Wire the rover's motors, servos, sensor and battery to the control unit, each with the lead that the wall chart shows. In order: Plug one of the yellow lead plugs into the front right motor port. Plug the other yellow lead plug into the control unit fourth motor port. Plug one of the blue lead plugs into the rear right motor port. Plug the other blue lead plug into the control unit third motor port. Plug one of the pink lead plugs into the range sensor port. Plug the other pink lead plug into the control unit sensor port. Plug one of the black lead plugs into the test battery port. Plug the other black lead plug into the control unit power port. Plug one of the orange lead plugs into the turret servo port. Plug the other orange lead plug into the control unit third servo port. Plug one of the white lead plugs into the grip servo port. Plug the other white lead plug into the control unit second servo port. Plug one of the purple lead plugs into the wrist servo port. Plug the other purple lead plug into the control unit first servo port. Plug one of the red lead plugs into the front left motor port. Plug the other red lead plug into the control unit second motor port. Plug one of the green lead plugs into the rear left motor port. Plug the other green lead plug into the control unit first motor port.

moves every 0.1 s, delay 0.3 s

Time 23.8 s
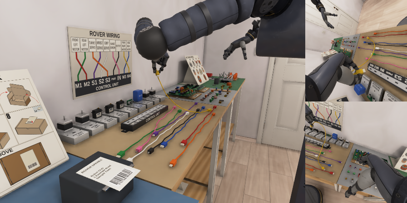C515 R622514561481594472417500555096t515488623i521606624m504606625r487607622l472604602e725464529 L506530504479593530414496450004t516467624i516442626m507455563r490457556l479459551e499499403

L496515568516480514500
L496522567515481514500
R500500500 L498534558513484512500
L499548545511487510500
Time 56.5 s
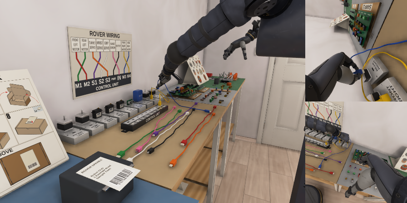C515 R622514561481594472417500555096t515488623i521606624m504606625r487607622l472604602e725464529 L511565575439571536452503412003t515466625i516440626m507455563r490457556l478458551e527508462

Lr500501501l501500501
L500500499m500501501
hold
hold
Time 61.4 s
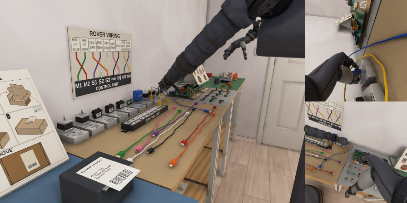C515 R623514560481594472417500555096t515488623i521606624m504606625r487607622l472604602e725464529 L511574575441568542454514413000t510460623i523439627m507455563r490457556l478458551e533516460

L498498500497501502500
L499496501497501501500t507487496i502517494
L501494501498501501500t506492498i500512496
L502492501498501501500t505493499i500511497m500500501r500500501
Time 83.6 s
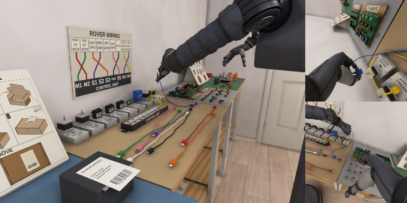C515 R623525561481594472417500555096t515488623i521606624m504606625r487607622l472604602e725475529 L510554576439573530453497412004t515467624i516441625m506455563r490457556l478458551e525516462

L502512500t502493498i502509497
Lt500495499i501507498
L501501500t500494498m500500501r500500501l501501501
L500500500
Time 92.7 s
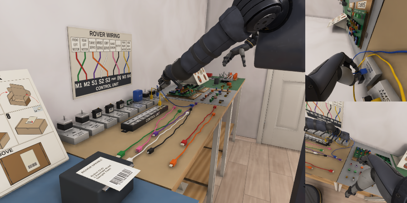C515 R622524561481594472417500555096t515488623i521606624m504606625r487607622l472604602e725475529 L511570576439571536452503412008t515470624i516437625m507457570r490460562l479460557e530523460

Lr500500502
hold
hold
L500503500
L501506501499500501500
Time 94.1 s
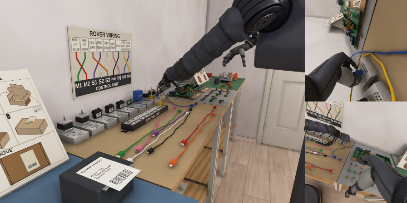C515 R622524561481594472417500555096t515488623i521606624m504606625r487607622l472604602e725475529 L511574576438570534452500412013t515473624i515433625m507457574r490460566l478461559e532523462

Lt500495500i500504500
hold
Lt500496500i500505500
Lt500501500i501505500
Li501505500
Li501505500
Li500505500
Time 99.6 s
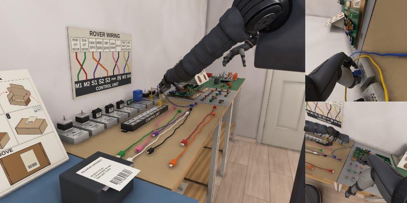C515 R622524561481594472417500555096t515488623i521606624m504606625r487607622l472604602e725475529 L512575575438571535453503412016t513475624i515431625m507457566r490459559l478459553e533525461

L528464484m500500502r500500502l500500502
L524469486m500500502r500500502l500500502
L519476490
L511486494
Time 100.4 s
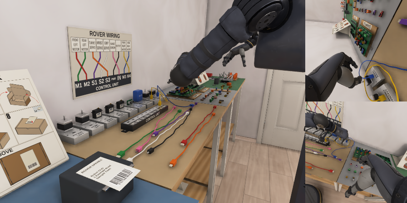C515 R623524561481594472417500555096t515488623i521606624m504606625r487607622l472604602e725475529 L529553566438571534452500412016t514475624i515431625m506457574r490460566l479461560e528529452

R500497500e500496500 L500497500e498494501
R500490500e500489500 L500490500e498487501
R500482500e500481500 L500482500e499481501
R500478499e500479500 L500478500e500478501
R500479499e500479500 L500479500e500478500
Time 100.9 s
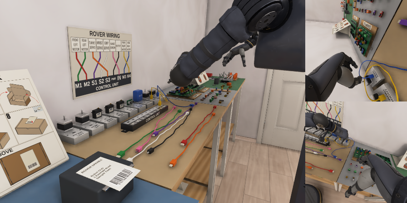C515 R622524561481594472417500555096t515488623i521606624m504606625r487607622l472604602e725474529 L529552566438571534452500412016t514475624i515431625m506457574r490460566l479461560e528528452

R500485499e500483500 L500485500e501484500
L500493500e501493500
Le500499500
hold
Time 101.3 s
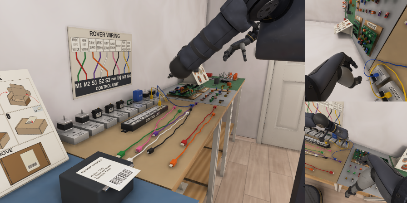C515 R622515561481594472417500555096t515488623i521606624m504606625r487607622l472604602e725464529 L529543566438571534452500412016t514475624i515431625m506457574r490460566l479461560e528517453

hold
R500499500
L501500498500499499500
L504502496499494496500
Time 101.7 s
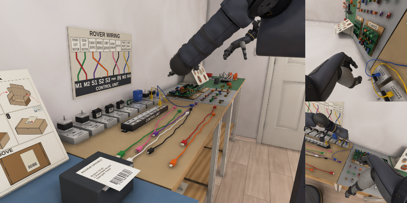C515 R622514561481594472417500555096t515488623i521606624m504606625r487607622l472604602e725464529 L529542566438571534452500412016t514475624i515431625m506457574r490460566l479461560e528517453

L509504493498489492500
L514505490497484487500
L517506487497480483500
L520508484496477480500
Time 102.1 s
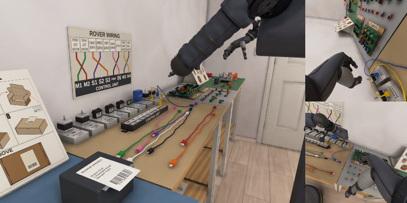C515 R622514561481594472417500555096t515488623i521606624m504606625r487607622l472604602e725464529 L531543564440575528459501409016t514475624i515431625m506457574r490460566l479461560e530519453

L521510482497474479500
L521511480498473478500e522513498
L521513479500473478500e513511494
L520515479503473478500e505510488
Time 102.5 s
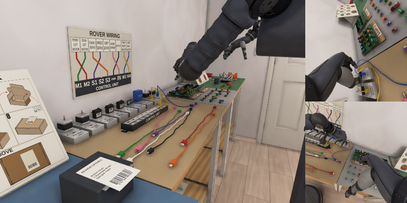C515 R622514561481594472417500555096t515488623i521606624m504606625r487607622l472604602e725464529 L540547557458590507492504400016t514475624i515431625m506457574r490460566l479461560e540524454

L520517479505473478500e504513483
L520520478507473478500e505515478
L520523479508474480500e505515475
L517530482507478483500e505514476
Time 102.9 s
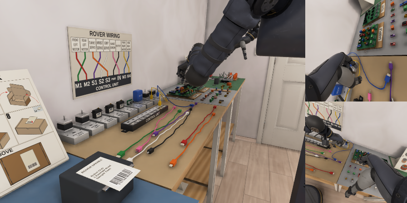C515 R622514561481594472417500555096t515488623i521606624m504606625r487607622l472604602e725464529 L548553549484599499528504404016t514475624i515431625m506457574r490460566l479461560e543528451

L513535487505484487500e510514478
L506533493502492493500e510510485
L502526498e506505493
L500514500
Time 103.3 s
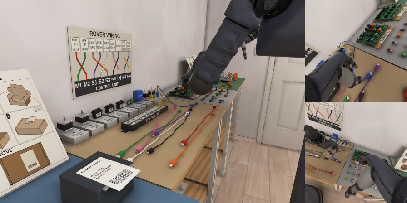C515 R622514561481594472417500555096t515488623i521606624m504606625r487607622l472604602e725464529 L558566540512599510561501421016t514475624i515431625m506457574r490460566l479461560e547536439

hold
hold
hold
hold
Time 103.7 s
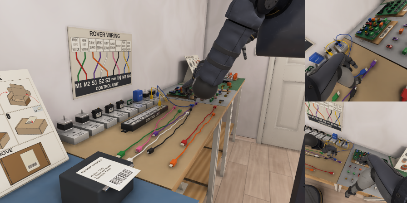C515 R622514561481594472417500555096t515488623i521606624m504606625r487607622l472604602e725464529 L558573540514599510563500422016t514475624i515431625m506457574r490460566l479461560e548537437

L499503500505498495500
L497506501510496489500
L496509500514494485500e491504477
L496510500516494483500e489503475
L496512500516494483500e496504476
L497514500514495485500
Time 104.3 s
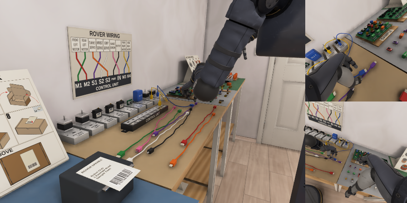C515 R623514561481594472417500555096t515488623i521606624m504606625r487607622l472604602e725464529 L558575541526594523567500426016t514475624i515431625m506457574r490460566l479461560e547538431

L499515501510496490500
L500516501506497494500
L501510500503499497500
L500504499
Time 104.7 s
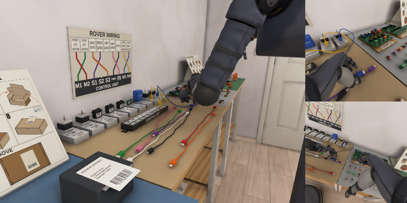C515 R622514561481594472417500555096t515488623i521606624m504606625r487607622l472604602e725464529 L557579541541581542572500430016t514475624i515431625m506457574r490460566l479461560e546540424

hold
hold
Lt500496500i500504500
hold
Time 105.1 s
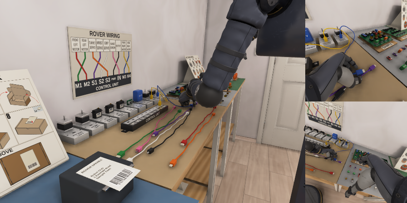C515 R622514561481594472417500555096t515488623i521606624m504606625r487607622l472604602e725464529 L558583542543578545573500431016t515475624i515431625m506457574r490460566l479461560e548541422

Li500505500
Lt500497500i500505500
Lt500497500i500505500
Lt500497500i501505500
Lt500496500i501505500
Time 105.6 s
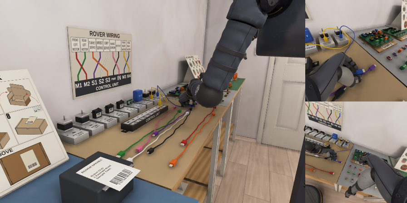C515 R622514561481594472417500555096t515488623i521606624m504606625r487607622l472604602e725464529 L558583542543578545573500431011t515472624i515435625m506457574r490460566l479461560e548541422

hold
Lt500498500i500503499
Lt500492498i501509497m500500498r500500499l500500499
Lt501486496i502514495m500500497r500500497l501500497
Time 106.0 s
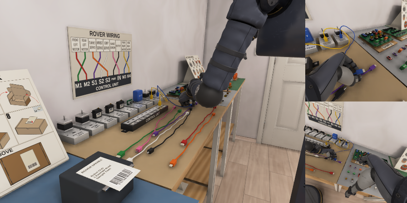C515 R622514561481594472417500555096t515488623i521606624m504606625r487607622l472604602e725464529 L558583542543578545573500431006t516469624i516440626m506457574r490460566l479461560e548541422

Lt501484495i503516494m500500497
Lt501489497i502511497m500500497r500500497l501499497
Lt500493498i501507498m500500497r500500497
Lm500500497r500500497l500500498
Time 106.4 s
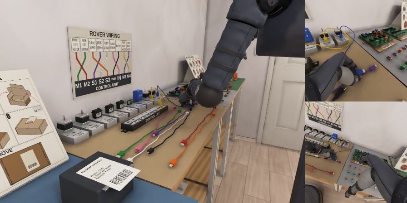C515 R622514561481594472417500555096t515488623i521606624m504606625r487607622l472604602e725464529 L558583542543578545573500431004t516468624i516442625m506457572r490460564l479461558e548541422

Lm500500497r500500497l500500498
Lm500500497
L500499500
L500496500m500499498r499499499l500499499
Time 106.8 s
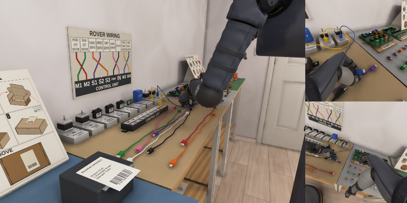C515 R622514561481594472417500555096t515488623i521606624m504606625r487607622l472604602e725464529 L558583542543578545573500431004t515469624i516442626m506456568r490460560l479461554e548541422

L500491500
L500483500
L500476500
L500478500
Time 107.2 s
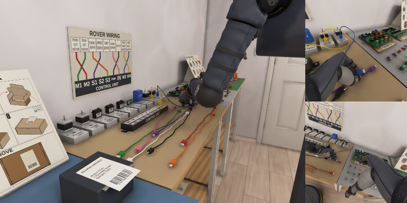C515 R622514561481594472417500555096t515488623i521606624m504606625r487607622l472604602e725464529 L558581542543578545573500431005t515469624i516442626m506455565r490459559l478459553e548541422

L500489500
hold
hold
L500488500
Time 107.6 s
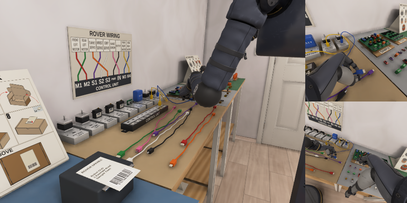C515 R622514561481594472417500555096t515488623i521606624m504606625r487607622l472604602e725464529 L558573542543578545573500431005t515469624i516442626m506455565r490459559l478459553e547540422

L499475499500501501500
L492464496497506506500
L484460492493511512500i501508497r500499499e462482509
L477459489490517518500t501490498i502510497m500500499l500499499e451474513
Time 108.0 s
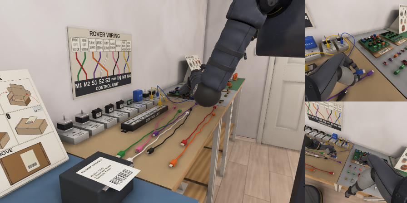C515 R622514561481594472417500555096t515488623i521606624m504606625r487607622l472604602e725464529 L558568542543578545572500431005t515469624i516442626m506455565r490459559l478459553e546540422

L473462486488520522500t501489497i502511496m500500498r500499498e450468514
L472466485487522525500t501487497i502512496r500499498l500499499
L472470484487522525500t501486496i501514495l500500499
L472475484489522526500t501485495i502515494
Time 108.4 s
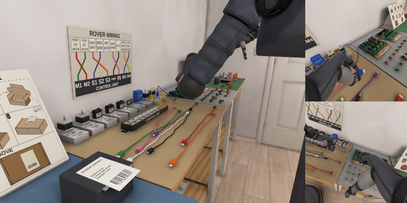C515 R622514561481594472417500555096t515488623i521606624m504606625r487607622l472604602e725464529 L550554537533590529558505419005t515468624i516442626m506455565r490458558l478459552e533534426

L472479483491521526500
L472486482494521527500t501488496i502513495m500500499
L471491481497521527500t501492498i501509498
L472498480499521527500t501493498i501507498m500500501l501500500
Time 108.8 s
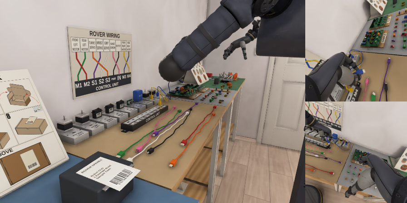C515 R622514561481594472417500555096t515488623i521606624m504606625r487607622l472604602e725464529 L537543530502600508528507404004t515468624i516442626m506455563r490457556l478458551e516520430

L472503479502521527500r500500501l501500501
L473510479504521527500
L472516480505521527500t501492498i501509497m500500501
L473528480505520526500t501491498i501510497
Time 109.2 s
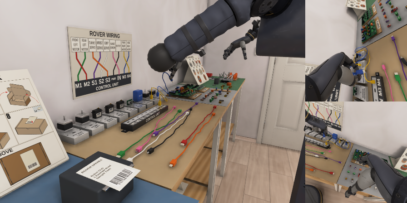C515 R622514561481594472417500555096t515488623i521606624m504606625r487607622l472604602e725464529 L522540521460591511490508401005t515468624i516442626m506455564r490457556l478458551e505509419

L475539482504518523500t501492498i501509497
L484547488503512515500t501491498i501510497m500500499
L494547495t501493498i501508497
L500539499500501501500m500500501e511516500
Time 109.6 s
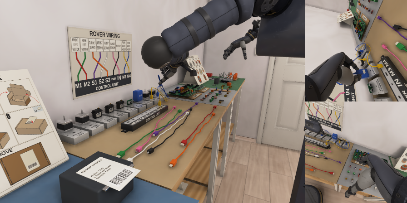C515 R622514561481594472417500555096t515488623i521606624m504606625r487607622l472604602e725464529 L509550513436570532459505409005t515468624i516442626m507455565r490457557l478458552e502506402

L500528500m500500501e508511502
L500517500i501507498e505507501
L500510499e503505500
Le501502500
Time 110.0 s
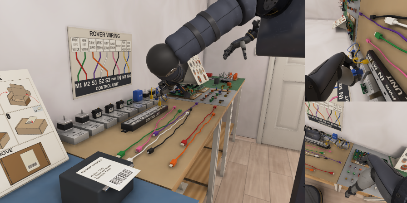C515 R622514561481594472417500555096t515488623i521606624m504606625r487607622l472604602e725464529 L508566512434566536455503411005t515469624i516442625m507455565r490457557l478458552e507512400

hold
hold
hold
L500504500502500500500
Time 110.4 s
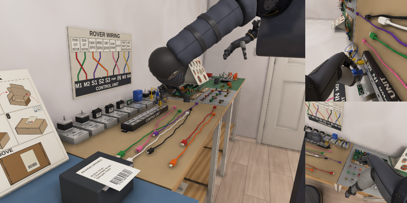C515 R622514561481594472417500555096t515488623i521606624m504606625r487607622l472604602e725464529 L508569512434566536455503411005t515469624i516442626m507455565r490457557l478458552e508513400

L500508500503500499500
L501508499
L500505499
L499504499501500500500
L500504499
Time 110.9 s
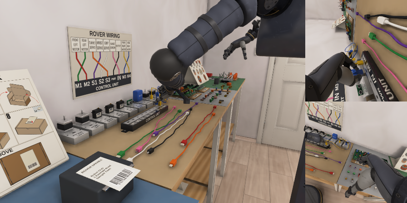C515 R622514561481594472417500555096t515488623i521606624m504606625r487607622l472604602e725464529 L508571512434565538455506411005t515469624i516442626m507455565r490457557l478458552e509515399

L500504499501500499500
L499504499502500499500t502492498i502510497
Lt502490498i502511497m500500499
Lt502489497i502512496r500500499l500500499
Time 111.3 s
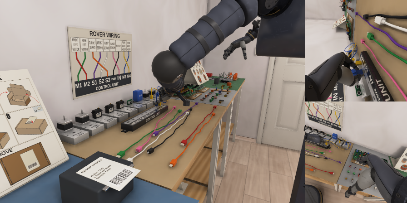C515 R622514561481594472417500555096t515488623i521606624m504606625r487607622l472604602e725464529 L508572512434565538455507411005t514468624i516442626m507455565r490457557l478458552e510516399

Lt502490497i501511496m500500499
Lt503489497i502512495m500500499
Lt503487496i503513495r500499499
Lt502486496i502514495
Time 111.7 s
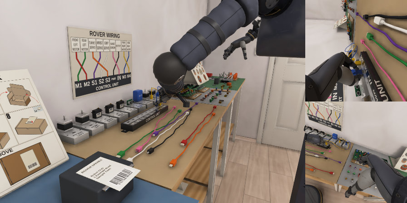C515 R622514561481594472417500555096t515488623i521606624m504606625r487607622l472604602e725464529 L508573512435565540455509411004t514468624i516442626m507455564r490457557l478458552e511517398

Lt502485496i502515495
hold
Lt503486496
Lt504480493i504521491
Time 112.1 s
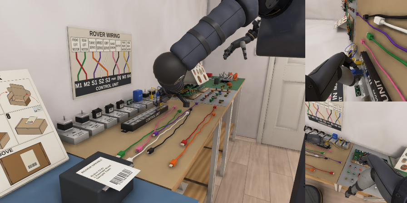C515 R623514561481594472417500555096t515488623i521606624m504606625r487607622l472604602e725464529 L508573512435565540455509411004t515468624i516442625m507455563r490457556l478458551e511517398

L499503500499499500500t505470487i506531484m500500501r500501501
L499505499t505466484i507535480
L499506499499498500500t505465483i507535480m500499500
L499507499t506466484r499499499
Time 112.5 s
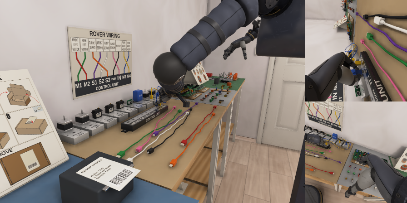C515 R622514561481594472417500555096t515488623i521606624m504606625r487607622l472604602e725464529 L508573512435565540455509411003t515467624i516442626m507455563r490457556l478458551e511517398

L498508498499498500500t507466484
L497508497498498500500
L497509497498498500500
L497508498
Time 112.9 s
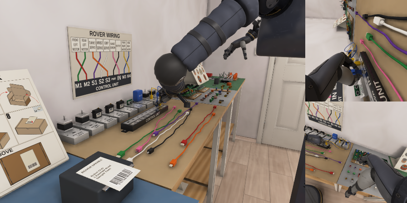C515 R623514561481594472417500555096t515488623i521606624m504606625r487607622l472604602e725464529 L508574512434565538456508410003t513466624i516442626m507455563r490457556l478458551e512518399

hold
L497505497499499500500t510466484
hold
hold
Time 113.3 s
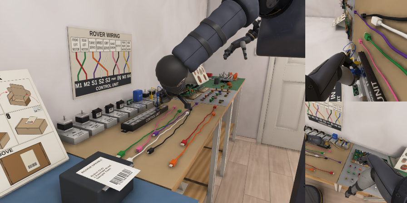C515 R623514561481594472417500555096t515488623i521606624m504606625r487607622l472604602e725464529 L508576512433565536458507410002t512466624i516442626m507455563r489457556l478458551e513519399

L497507497502499499500
L496508496504498498500
L497509496499498500500
L497509497493498502500
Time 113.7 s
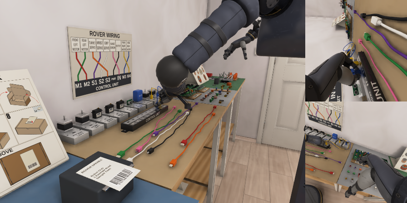C515 R623514561481594472417500555096t515488623i521606624m504606625r487607622l472604602e725464529 L508576512433565536458508409003t513466624i516442626m507455563r489457556l478458551e514520398

L496509497495499501500
L496509496500500499500
Lt512466484
L496509496499499499500
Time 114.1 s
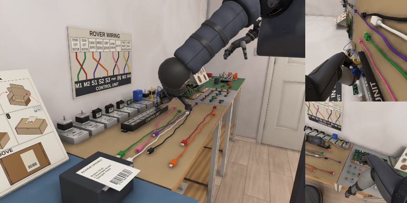C515 R623514561481594472417499555096t515488623i521606624m504606625r487607622l472604602e725464529 L508576512432564535460508409002t512466624i516442626m507455563r489457556l478458551e514520399

hold
hold
L497507497498500500500t506482494i503519493
L497506498497502500500t500499500i500501500
